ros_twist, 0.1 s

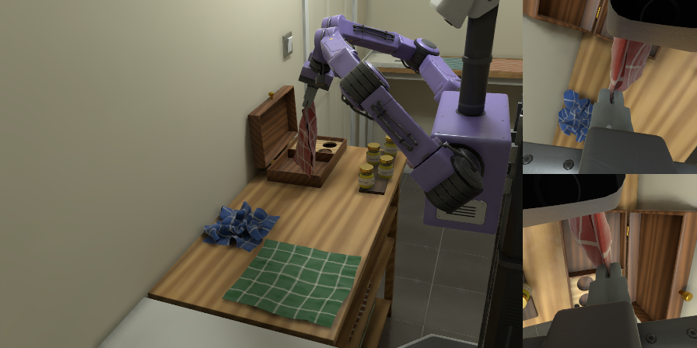R 534 -261 1126, 33 11 -94, 93 15 34, 3. L 519 -155 1123, 36 -12 -93, -93 -15 -34, 3. Base. Camera 58 1287 1642, 36 -82 -45, -93 -37 -7

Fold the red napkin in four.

right_twist: {linear: {x: 0.000, y: 0.000, z: 0.000}, angular: {x: 0.00, y: 0.00, z: 0.00}}
right_gripper: {position: 0.000}
left_twist: {linear: {x: -0.001, y: -0.005, z: -0.002}, angular: {x: 0.00, y: 0.00, z: 0.00}}
left_gripper: {position: 0.004}
cmd_vel: {linear: {x: 0.000, y: 0.000}, angular: {z: -0.33}}
